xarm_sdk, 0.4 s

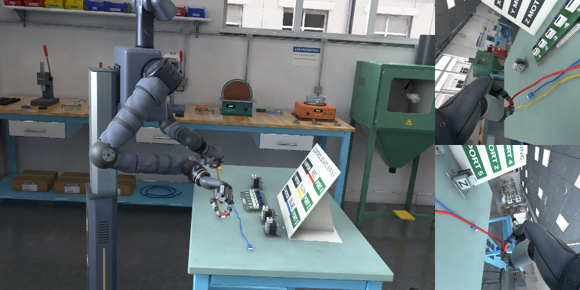R 230 -454 121, -12 -70 -70, 81 -48 34, 4, tips 15 33 124, 16 59 125, 6 45 63, -10 43 56, -22 41 51. L 401 69 114, 21 56 -80, -98 8 -20, 3, tips 15 -35 124, 15 -61 126, 7 -45 63, -10 -43 56, -22 -42 51. Base. Camera -301 -1654 679, 37 90 -24, 93 -37 6
right.set_servo_cartesian([230.4, -454.1, 121.1, 154.4, 38.8, 42.7])
right.set_gripper_position(39)
right.move_thumb(14.8, 32.8, 124.2)
right.move_index(15.6, 59.2, 125.5)
right.move_middle(6.5, 45.2, 63.4)
right.move_ring(-10.2, 42.6, 56.5)
right.move_little(-21.9, 41.2, 51.1)
left.set_servo_cartesian([400.7, 69.3, 114.5, -166.1, 34.3, -86.9])
left.set_gripper_position(25)
left.move_thumb(14.5, -35.1, 124.3)
left.move_index(15.4, -60.5, 125.9)
left.move_middle(6.5, -45.2, 63.1)
left.move_ring(-9.9, -42.6, 56.2)
left.move_little(-21.7, -41.5, 51.0)
base.move(0.0, 0.0, 0.0)

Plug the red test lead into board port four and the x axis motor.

right.set_servo_cartesian([266.7, -410.3, 146.9, 149.5, 24.6, 33.3])
right.set_gripper_position(0)
right.move_thumb(15.7, 40.6, 122.3)
right.move_index(16.6, 51.2, 123.5)
right.move_middle(6.4, 45.2, 63.6)
right.move_ring(-10.2, 43.5, 55.8)
right.move_little(-21.2, 40.4, 51.7)
left.set_servo_cartesian([450.1, 95.7, 157.6, -161.5, 22.5, -76.2])
left.set_gripper_position(0)
left.move_thumb(16.5, -52.1, 118.3)
left.move_index(18.4, -42.4, 118.9)
left.move_middle(6.5, -45.2, 62.2)
left.move_ring(-10.0, -42.8, 56.1)
left.move_little(-21.1, -40.8, 50.9)
